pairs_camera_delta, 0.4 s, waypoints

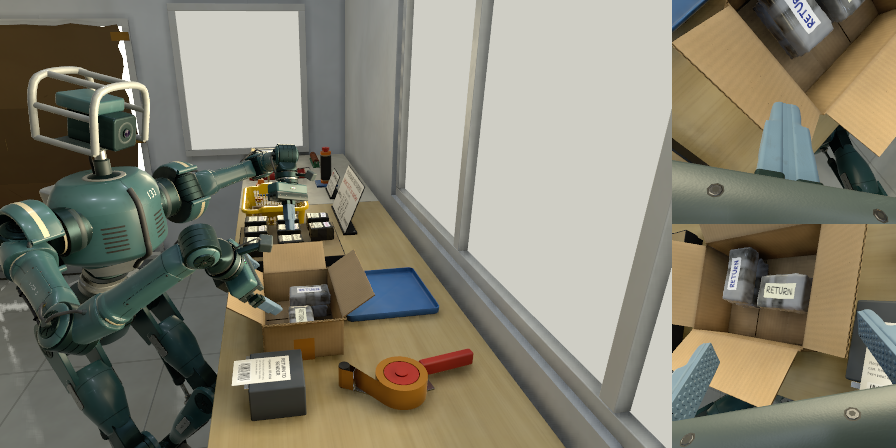R -148 128 938, 38 43 82, 47 67 -57, 110. L -131 7 1303, 7 99 -12, -71 -4 -70, 0. Base. Camera 690, -1 -93 -36

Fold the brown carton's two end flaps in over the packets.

R: position x=+52 y=+37 z=+9 rotation rx=+0.5 ry=+9.9 rz=+18.3 | L: position x=+16 y=+30 z=+62 rotation rx=-10.0 ry=+20.4 rz=-11.7 | base forward=+0 left=+0 turn_left=+0.0
